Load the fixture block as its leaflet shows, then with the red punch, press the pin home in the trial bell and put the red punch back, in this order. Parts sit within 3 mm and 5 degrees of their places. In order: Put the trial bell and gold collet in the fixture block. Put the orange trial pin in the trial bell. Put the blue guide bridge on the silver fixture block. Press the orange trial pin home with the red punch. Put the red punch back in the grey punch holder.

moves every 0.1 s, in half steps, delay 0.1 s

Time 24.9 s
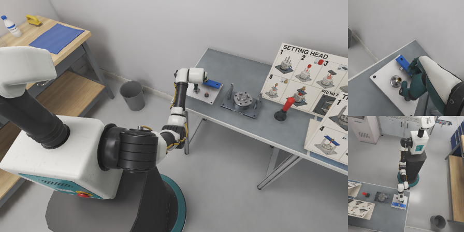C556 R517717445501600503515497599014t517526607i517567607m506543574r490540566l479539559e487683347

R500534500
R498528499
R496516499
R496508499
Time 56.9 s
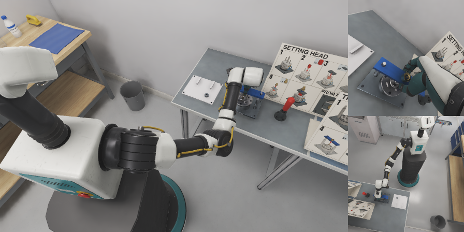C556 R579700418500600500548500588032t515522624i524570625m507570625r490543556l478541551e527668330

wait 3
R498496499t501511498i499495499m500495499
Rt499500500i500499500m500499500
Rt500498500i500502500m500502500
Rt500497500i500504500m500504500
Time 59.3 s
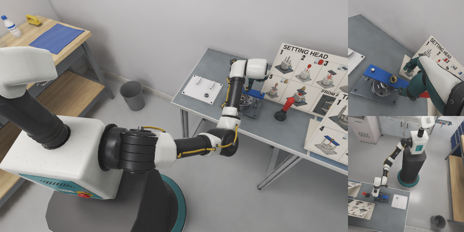C556 R585684415505600504560494580054t515512624i523581626m506582626r490540566l478539559e531664327

R551484466509540486500
R553488467509538486500
R555490467509538486500
R560494465509538486500
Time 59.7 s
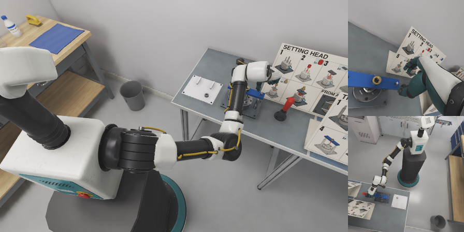C556 R596682409515599507578484561054t515512624i523581626m506582626r490540566l478539559e533664324

R564496464509538486500
R571498462509538486500
R573500463511538487500
R576504462509538486500
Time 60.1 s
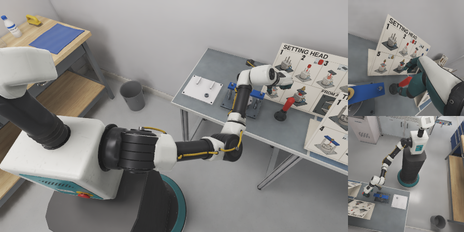C556 R610682402525596508589474538054t515512624i523581626m506582626r490540566l478539559e533663324

R576506462508534488500
R561504469506528489500
R544502476504520493500
R521500488504512495500
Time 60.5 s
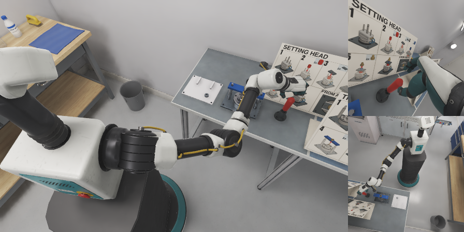C556 R624683396533594506592467519054t515512624i523581626m506582626r490540566l478539559e533662328

hold
R499496497
hold
hold
R496510499
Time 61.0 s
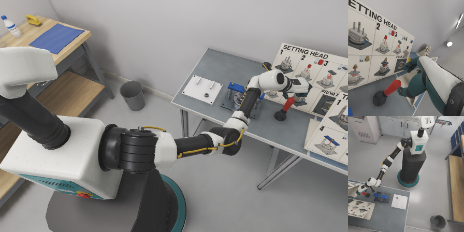C556 R625684396534594506592465517054t515512624i523581626m506582626r490540566l478539559e532662328

R494524498
R494538498
R496542499
R496544499
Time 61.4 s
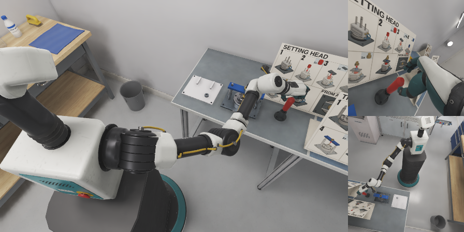C556 R625690396534594506592465517054t515512624i523581626m506582626r490540566l478539559e531664329

R497540497
R497532497
R497524497
R496514499
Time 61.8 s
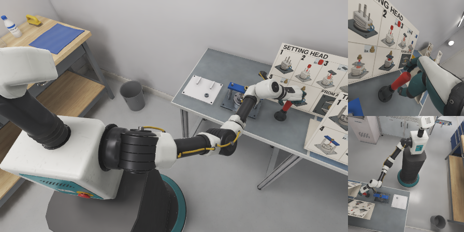C556 R625698396534594506592466517054t515512624i523581626m506582626r490540566l478539559e529665330

R496504499
hold
R497496497
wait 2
Rt500505500i500495500m500494500
hold
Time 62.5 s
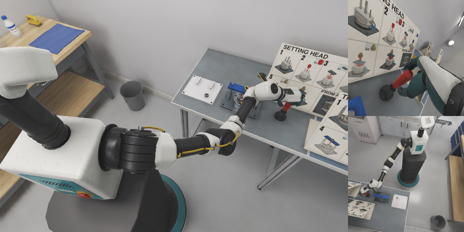C556 R625699396534594507592465517054t515512624i523581626m506581626r490540566l478539559e529666330

Rt500505500i500495500m500494500
Rt500504500i500494500m500494500
Rt500504500i500494500m500494500
Rt500504500i500494500m500494500
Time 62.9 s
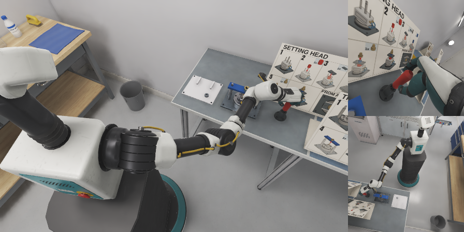C556 R625699396534594507592465517040t515518624i523574626m506573626r490540566l478539559e529666330

Rt500504500i500494500m500494500
Rt500504500i500494500m500494500
Rt500504500i500494500m500494500
Rt500499500i500494499m500499499
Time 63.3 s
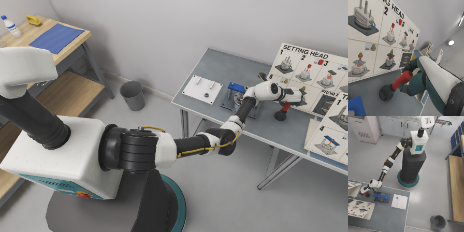C556 R625699396534594507592465517029t515522624i523566626m506566626r490540566l478539559e529665330

Rt500502500i500498500m500498499
Rt500510498i500497499m500495498r500500498l501500499
Rt501517496i499495498m500492497r500500497l501500497
Rt501515497i499494498m500493498
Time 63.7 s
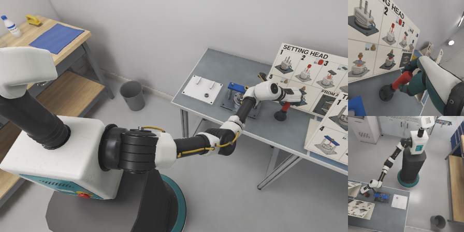C556 R625699396534594506592465517027t515523624i524564626m506564625r490540565l479539559e529665330

Rt501515497i499493498m500492497r500500497l501500497
Rr500500497
Rr500500497l501500498
Rt501516496i499493498r500500497l500500498
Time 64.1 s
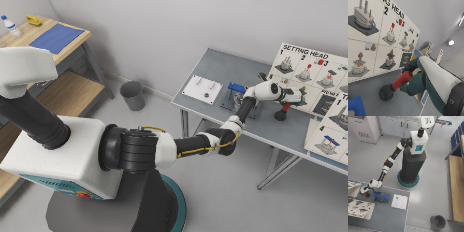C556 R625699396534594506592466517025t515523624i524564625m506564625r491540560l479539554e529665330

Rr500500497l500500498
Rm500492497l500501498
R496486499t501517496i499492498m500491497r499501498
R496468499l500501499
R497446497l500501499
R497432497t502518496r500501499
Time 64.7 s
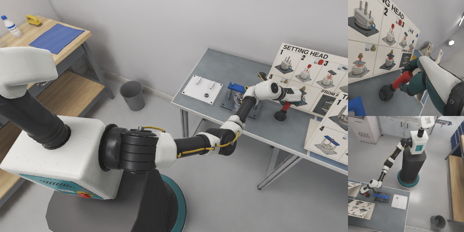C556 R625696396534594506592466517025t515523624i524563625m507564625r490540558l479540552e530665329

R494422500t502519495m499490496l500501499
R488412504499500502500t502520495i498491497r500501499
R478398510498500506500r500501499
R468388515498500508500
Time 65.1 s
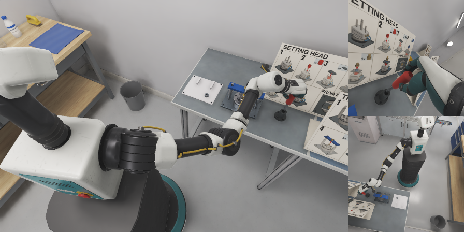C556 R624682396533594506593466517025t516523624i524563625m506563625r490541557l478541551e533661329

R453390522499500508500
R438396528499500508500i499492498r500502499
R420418537
R404446542499500504500
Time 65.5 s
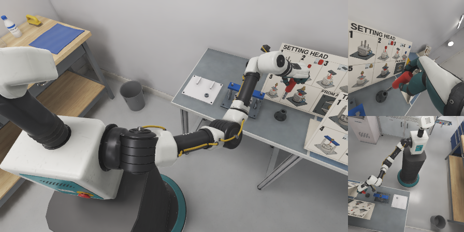C556 R614662401528596506594471517025t516523624i523563625m506563625r490543556l478541551e532657337

R394472547
R387486549
R389494550
R392502547
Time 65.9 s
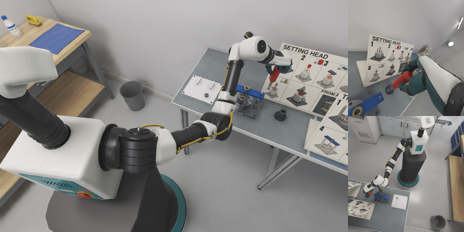C556 R594657410527596505595472517025t516523624i523563625m506563625r490543556l478541551e522662346

R412510538
R434516529
R461514515
R481508506
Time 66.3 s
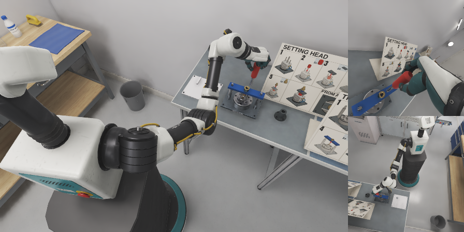C556 R579660418527596505595472517025t516523624i523563625m506563625r490543556l478541551e513666351

hold
hold
hold
Rt500520495
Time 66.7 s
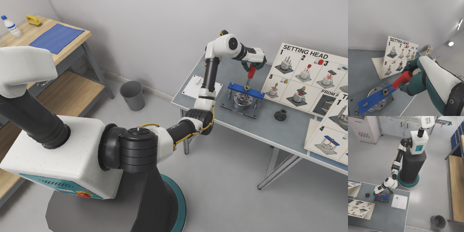C556 R578661418527596505595472517025t516523624i523563625m506563625r490543556l478541551e512666352

hold
hold
R501502498499500502500
R503512497
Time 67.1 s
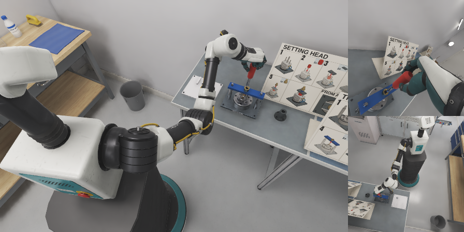C556 R578661418527596505595473517025t515523624i523563625m506563625r490543556l478541551e512666352

R503518497
R499522497
R496522499
R496520499
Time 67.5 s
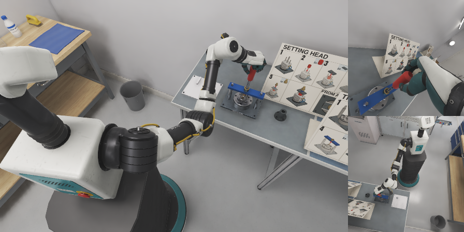C556 R579666418526596505595473517025t515523624i523563625m506563625r490543556l478541551e512668350

hold
hold
hold
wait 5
R496506499t502530490i498487496m500486494r499499501
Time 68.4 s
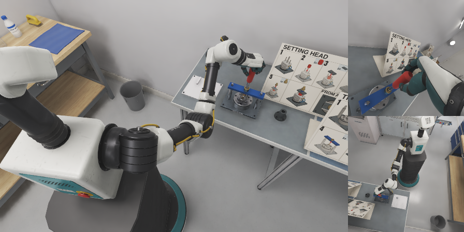C556 R579668418526596505595473517025t515523624i523563625m506563625r490543556l478541551e512669349

R496518499t504540483i497482493m499481491
R496524499t504540483i497481493
R499520497t504541482i497480492m499480490r500501499
R499518497
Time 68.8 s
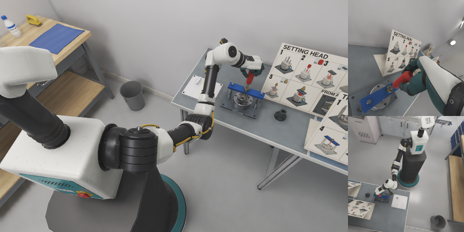C556 R578672418526596505595473517023t516525624i522563625m504563625r490543556l478541551e511670348

R497516497i498479492
R496516499
R498522499
R498528499
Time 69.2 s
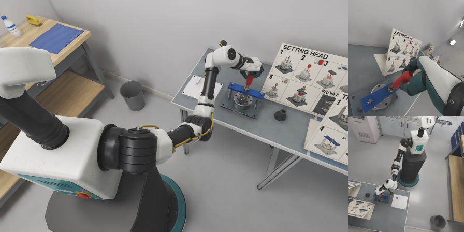C556 R578674418527596506595472517022t516526624i523564626m503563625r490543556l478541551e511671347

R499534497t503539483
R501534498
R500530500
hold
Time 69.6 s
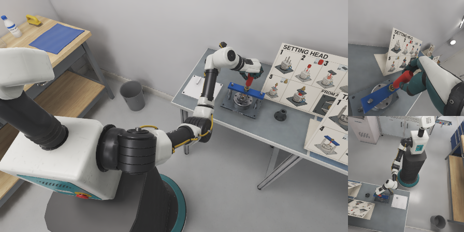C556 R578675418527596506595472517022t516526624i523564626m503563625r490543556l478541551e511672346

hold
hold
R498506499t503533487i498481493m502483492
R498486499t502529490i499483494m502485494
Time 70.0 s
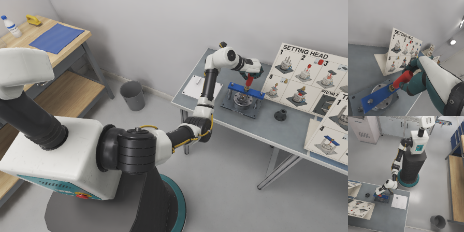C556 R578675418527596506595473517022t516526624i523564626m504563625r490543556l478541551e511671347

R498462499t502527491i499485495m502486494
R498438499t501525492i498486496m501487495
R496420499500498500500t501524493i497488496m500488495
R502420494501498504500t501523493
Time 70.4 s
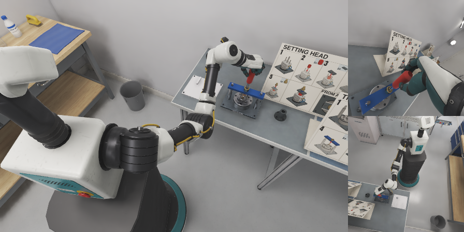C556 R579666419525597505595474517024t516524624i524564626m506563626r490543556l478541551e512668350

R530432480500500506500t501522493i498489496m500489495
R564450466498500506500t501522494
R593470453499500504500t501521494i499490497m500490496
R606486446
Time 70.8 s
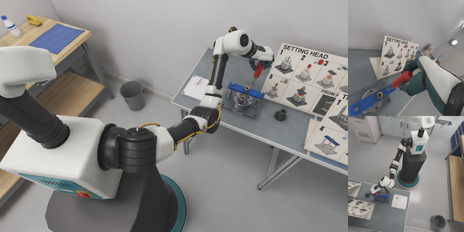C556 R589657414522598504596478518024t516524624i524563625m506562625r490543556l478541551e521659349

R609494445
R606498446
R601512449t502521494i498491497
R591532452
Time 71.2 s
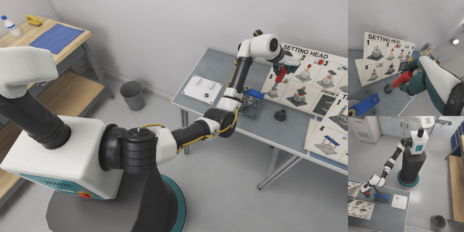C556 R610658404521598504596479518024t516524624i524563625m505563625r490543556l478541551e531653341

R574558459
R554576469
R537590478
R522590484
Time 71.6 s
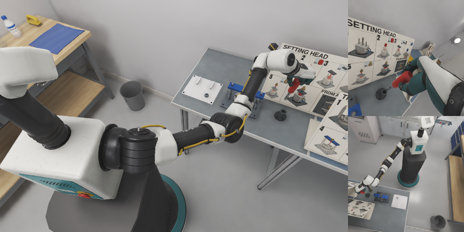C556 R623672397521598504596479518024t517524624i524563625m505562625r490543556l478541551e534653336

R514574488
R508554490
R502528492
R499510496
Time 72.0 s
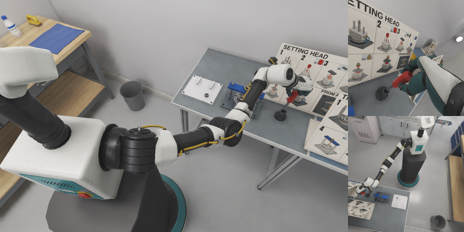C556 R626684396521598504596478518024t517524624i524563625m505562625r490543556l478541551e533656335

hold
hold
hold
R495504496499500497500
R495514496497500497500
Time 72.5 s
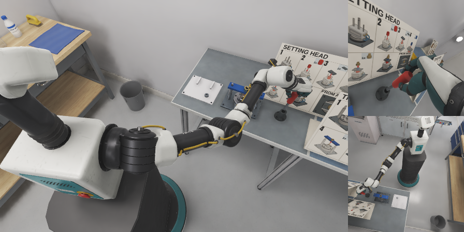C556 R626685396522598504596478518024t517524624i524563625m505562625r490543556l478541551e533656335

R495524496
R495526496499502497500
R495530496
R497532497
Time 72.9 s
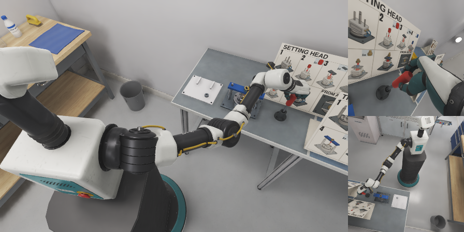C556 R626689396523597503596477518024t517524624i524563625m505562625r490543556l478541551e532658335

R497530497
R496526499
R497520497t502521495i498491498
R497514497
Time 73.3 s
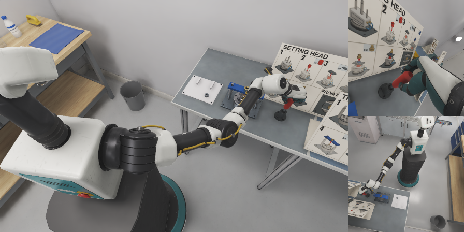C556 R626697396523597503596477518024t517524624i524563625m505562625r490543556l478541551e530660336

R495506496
R494502498
hold
hold
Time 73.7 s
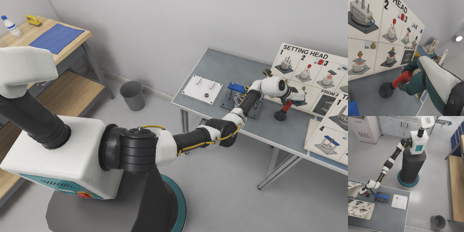C556 R626699396523597503596476518024t518524625i524564626m505562625r490543556l478541551e530660336

hold
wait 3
R495496496
hold
hold
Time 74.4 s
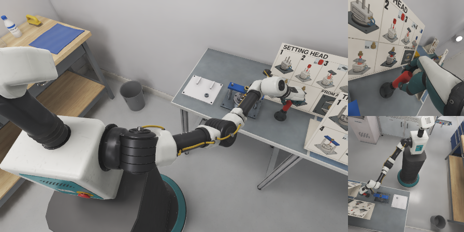C556 R626699396523597503596476518024t518524625i524564626m505562625r490543556l478541551e530660336

hold
Rt500511497i499495498m500495498
R497496497t500499500i500499500m500499500
Rt500498500i500502500m500502500
Rt500496500i500504500m500504500
Rt499492500i500513500m500513500r500499502l500499501
Rt498486499i500517499m500519499r500500504l501497503
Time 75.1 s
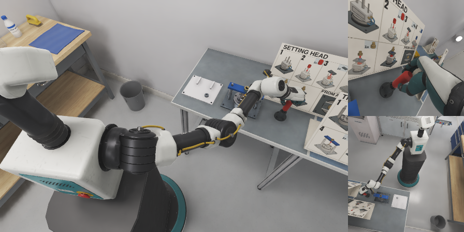C556 R626699396523597503596477518035t518519625i524570626m505568625r490543556l478541551e530660336

Rt498492500i500512500m501514500r500499504l500498505
Rt498497500m501506500r500497504l500499503
Rt499501500i500501500r500497504l500500502
Rr500499504l501500502
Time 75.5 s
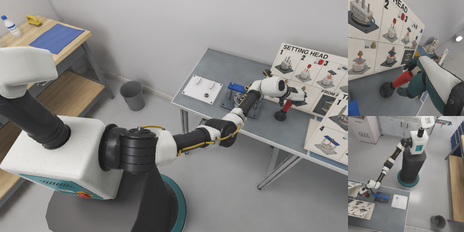C556 R626699396523597503596477518056t516511625i524582626m506582625r490541561l478539555e530660336

R497496497t499501500r500501503
Rr500500502l501500502
Ri500499500r500500502l500500502
hold
Rl500500501
